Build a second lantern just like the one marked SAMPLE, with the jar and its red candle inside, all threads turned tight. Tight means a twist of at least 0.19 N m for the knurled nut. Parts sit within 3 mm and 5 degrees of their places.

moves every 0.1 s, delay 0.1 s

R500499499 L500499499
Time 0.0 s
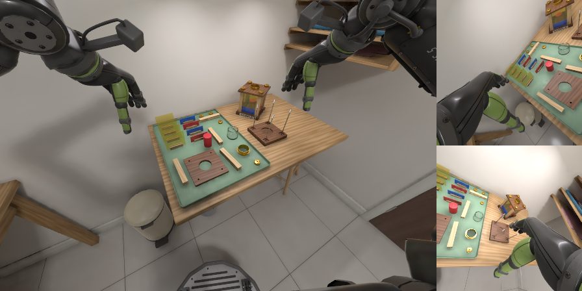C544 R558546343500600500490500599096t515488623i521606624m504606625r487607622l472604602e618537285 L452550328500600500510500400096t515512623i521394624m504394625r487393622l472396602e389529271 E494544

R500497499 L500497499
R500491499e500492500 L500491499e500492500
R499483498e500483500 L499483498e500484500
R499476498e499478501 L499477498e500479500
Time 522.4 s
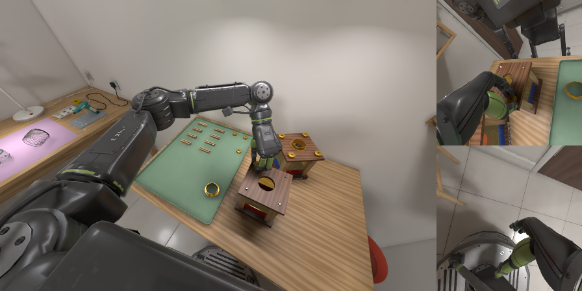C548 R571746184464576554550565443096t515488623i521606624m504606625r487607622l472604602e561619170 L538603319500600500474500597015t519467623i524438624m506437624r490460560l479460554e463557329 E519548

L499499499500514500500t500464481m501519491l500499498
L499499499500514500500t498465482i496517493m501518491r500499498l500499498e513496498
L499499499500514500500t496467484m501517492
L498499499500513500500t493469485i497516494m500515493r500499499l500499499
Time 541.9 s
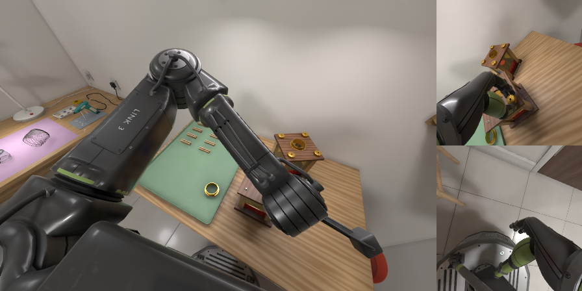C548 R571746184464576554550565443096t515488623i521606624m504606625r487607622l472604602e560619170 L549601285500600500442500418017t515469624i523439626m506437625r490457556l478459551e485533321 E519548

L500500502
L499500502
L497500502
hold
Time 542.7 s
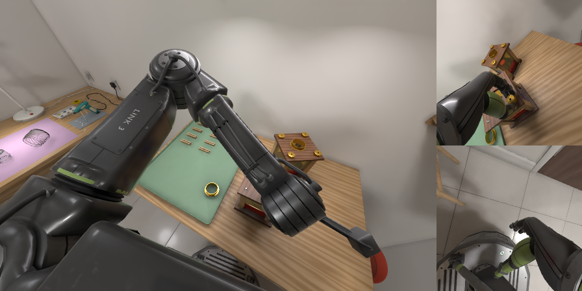C548 R571746184464576554550565443096t515488623i521606624m504606625r487607622l472604602e560619170 L548601285500600500442500418017t515469624i523439626m506437625r490457556l478459551e485533321 E519548

hold
L501500501
L500500502
L499500503
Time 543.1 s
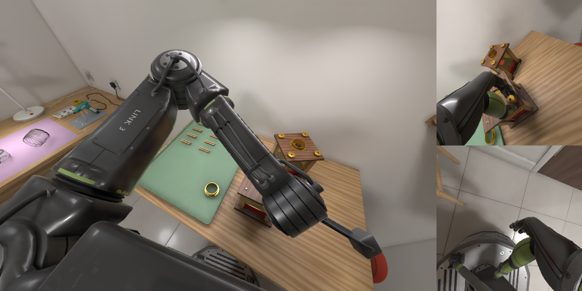C548 R571746184464576554550565443096t515488623i521606624m504606625r487607622l472604602e561619170 L549602285500600500442500418017t514469624i523439626m506437625r490457556l478459551e485534321 E519548

L499500502
L499500501
L499501501
hold
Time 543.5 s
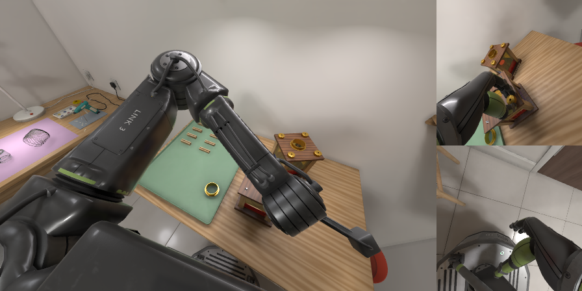C548 R571746185464576554550565443096t515488623i521606624m504606625r487607622l472604602e561619170 L549602285500600500442500418017t514470624i523439626m505437625r490457556l478459551e485534321 E519548

L499500501i498513495m501508497
hold
hold
hold
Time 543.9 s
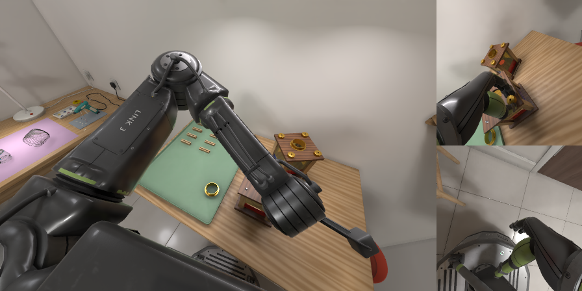C548 R571746185464576554550565443096t515488623i521606624m504606625r487607622l472604602e561619170 L549602285501600500442500418017t514470624i524439626m507437625r490457556l478459551e485534321 E519548

L499501500
hold
hold
L499501501500508501500
L499501501500517501500
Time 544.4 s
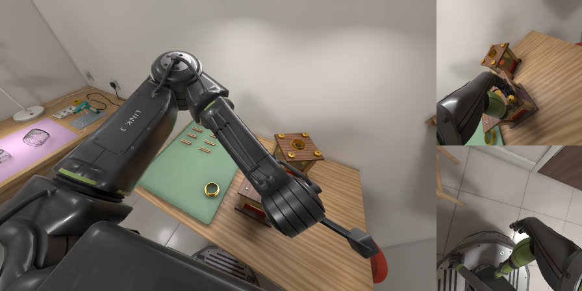C548 R571746184464576554550565443096t515488623i521606624m504606625r487607622l472604602e561619170 L549602285501600500442500418017t514470624i524439626m507437625r490457556l478459551e485534321 E519548

L499501501500525500500
L499501501500530499500t504478493e471501510
L499501501499532499500
L499501501499532500500
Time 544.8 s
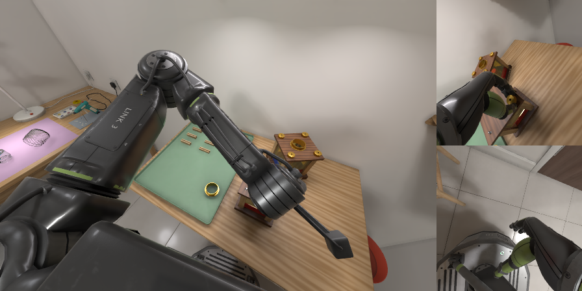C548 R571746185464576554551565443096t515488623i521606624m504606625r487607622l472604602e561619170 L549602285500600500418500442017t514470624i524440625m507437625r490457556l478459551e476534324 E519548

L499501501500532500500
L499501500500532500500e479496502
L499501500499532500500e483488499
L498501501499532500500
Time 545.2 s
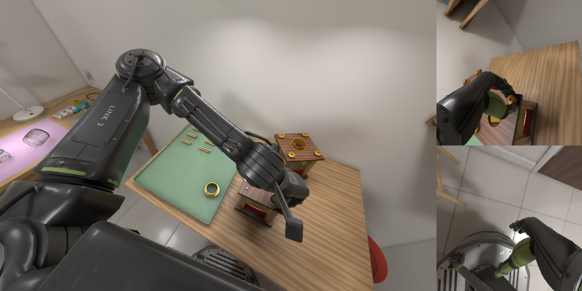C548 R571746184464576554550565443096t515488623i521606624m504606625r487607622l472604602e561619170 L549602285500600500401500486017t515470625i524439625m507437625r490457556l478459551e465534326 E519548

L499501501500532500500
L499501501500532499500
L499500501499531499500e496527507
L500500501499531499500e500547509
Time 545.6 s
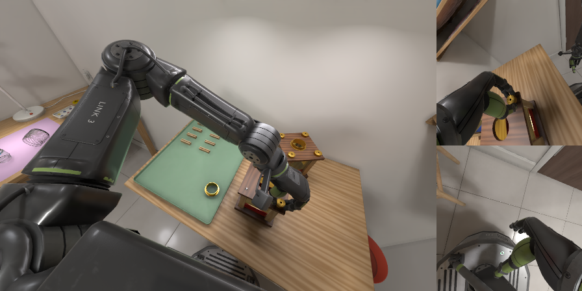C548 R571745185464576554550565443096t515488623i521606624m504606625r487607622l472604602e561619170 L548602285499600501406499533017t515470625i524439625m507437625r490457556l478459551e461532327 E519548

L500501501499536500500e507556507
L500501501500542500500
L500500501500547500500
L500500501499551500500
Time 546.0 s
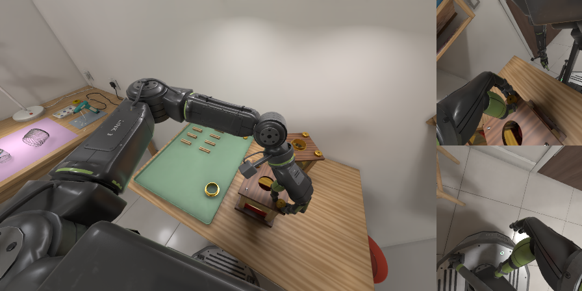C548 R571745184464576554550565443096t515488623i521606624m504606625r487607622l472604602e561619169 L549602285500600501435499576017t516470625i524439626m507437625r490457556l478459551e465551329 E519548

L500501501499552500500
L500500501499552499500e545504486
L500500501500545500500e539493486
L500500500500530500500
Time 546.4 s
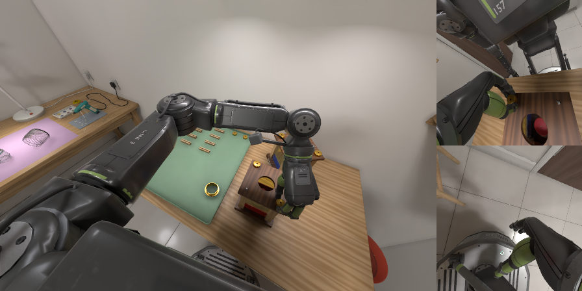C548 R571746184464576554550565443096t515488623i521606624m504606625r487607622l472604602e561619170 L548602285500600500506500600017t516470625i524439626m507437625r490457556l478459551e481557325 E519548

L500500500500516500500
hold
L500500500500502500500
hold
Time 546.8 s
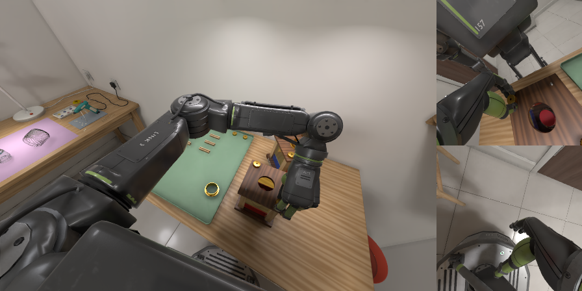C548 R571746184464576554550565443096t515488623i521606624m504606625r487607622l472604602e561619170 L548602285500600500534500594017t517470625i524439626m507437625r490457556l478459551e488556322 E519548

hold
L500499500
L499498500
L499497500t500478492
L500496500
hold
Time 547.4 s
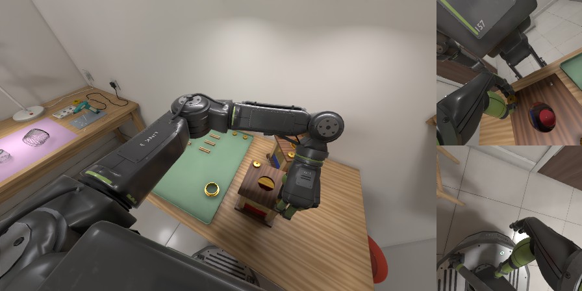C548 R571746184464576554550565443096t515488623i521606624m504606625r487607622l472604602e561619170 L548602285499600500535500594017t517470625i524439626m507437625r490457556l478459551e489556321 E519548

hold
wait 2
Lt501489497i499506498m499504499
Lt500499500i500500501m500501500
Lt500502500i500498500m500498500
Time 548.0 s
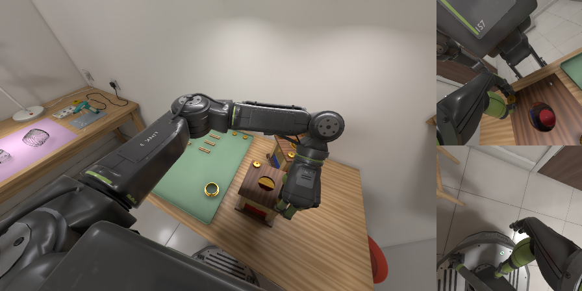C548 R571746184464576554550565443096t515488623i521606624m504606625r487607622l472604602e561619169 L548602285500600500535500594017t516470625i524439626m507437625r490457556l478459551e489556321 E519548

Lt500504500i500496500m501496500
Lt500506499i500492499m500492499r500501502l500501501
Lm500495499r500504503l500502505
Lt499503500m499498500r500501505l500501504
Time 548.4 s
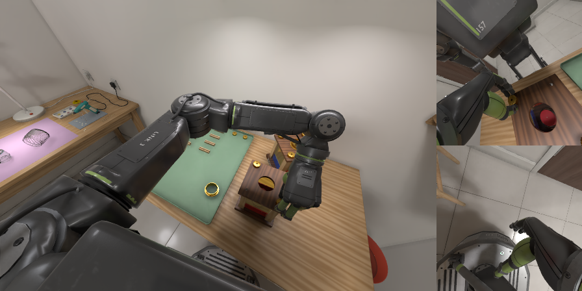C548 R571746184464576554550565443096t515488623i521606624m504606625r487607622l472604602e561619170 L548601285500600500535500594026t516474625i524434626m507432625r490457556l478459551e489555321 E519548

Lt499500500i500499500r500501504l500501503
Lr500500506l501501504
Lt500499500r500501505l501501504
Lr500500504l501500504
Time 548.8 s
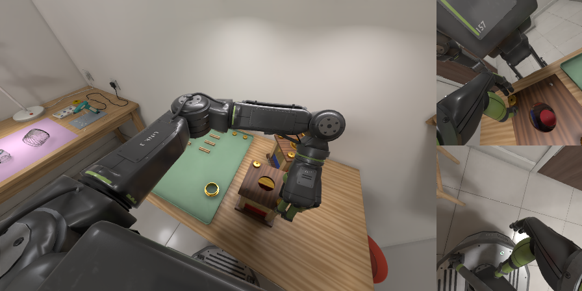C548 R571746184464576554550565443096t515488623i521606624m504606625r487607622l472604602e561619170 L548601285500600500535500594032t515477624i524430626m506430625r490459562l478461556e489555321 E519548

Lr500500502
hold
L499501501
L499502501
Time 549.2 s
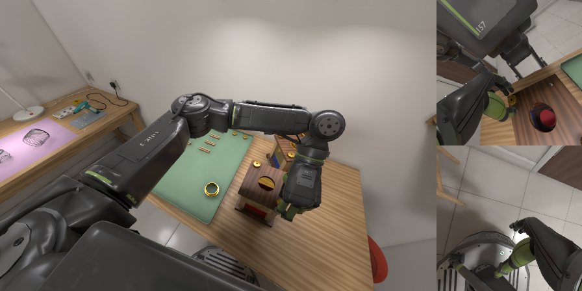C548 R571746184464576554550565443096t515488623i521606624m504606625r487607622l472604602e561619170 L548601285500600500535500594031t515476624i524430626m506430625r490460566l479461560e489555321 E519548

L499503501
L499504501
L499503501
hold
